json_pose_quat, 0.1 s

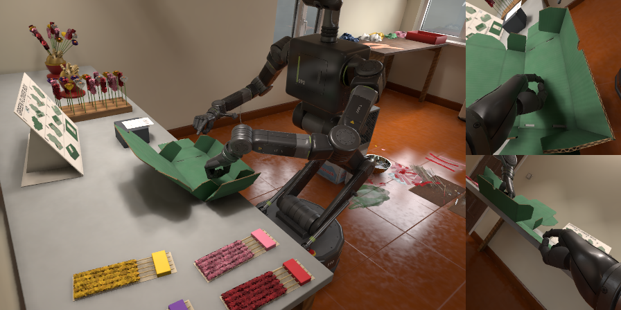R 422 -290 750, 61 35 -71, 62 36 70, 0, tips 33 78 95, 29 110 121, 5 41 64, -10 38 59, -22 38 54. L 562 92 778, -4 10 -99, -32 94 11, 0, tips 33 -78 95, 28 -110 121, 6 -40 64, -9 -38 59, -21 -37 55. Base. Camera 1107 874 1439, -52 -69 -50, -82 57 6
{"right": {"position": [0.422, -0.290, 0.750], "rotation": [0.190, 0.463, 0.802, 0.328], "gripper": 0.000, "thumb": [0.033, 0.078, 0.095], "index": [0.029, 0.110, 0.121], "middle": [0.005, 0.041, 0.064], "ring": [-0.010, 0.038, 0.059], "little": [-0.022, 0.038, 0.054]}, "left": {"position": [0.562, 0.092, 0.778], "rotation": [0.011, 0.165, -0.985, -0.054], "gripper": 0.000, "thumb": [0.033, -0.078, 0.095], "index": [0.028, -0.110, 0.121], "middle": [0.006, -0.040, 0.064], "ring": [-0.009, -0.038, 0.059], "little": [-0.021, -0.037, 0.055]}, "base": [0.000, 0.000, 0.000]}

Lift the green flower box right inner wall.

{"right": {"position": [0.419, -0.291, 0.745], "rotation": [0.195, 0.469, 0.796, 0.330]}, "left": {"position": [0.559, 0.095, 0.767], "rotation": [0.015, 0.164, -0.983, -0.078], "index": [0.027, -0.102, 0.124], "middle": [0.005, -0.040, 0.064], "little": [-0.021, -0.038, 0.055]}}
